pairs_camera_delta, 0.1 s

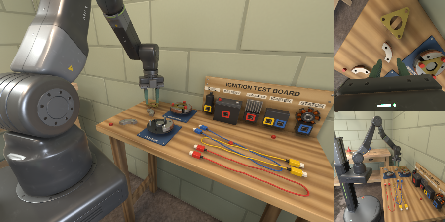R -73 -51 757, 0 90 43, 95 -13 28, 42. Camera 354, 1 -90 -43

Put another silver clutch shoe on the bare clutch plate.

position x=-4 y=+17 z=+16 rotation rx=+0.4 ry=-1.4 rz=-0.5
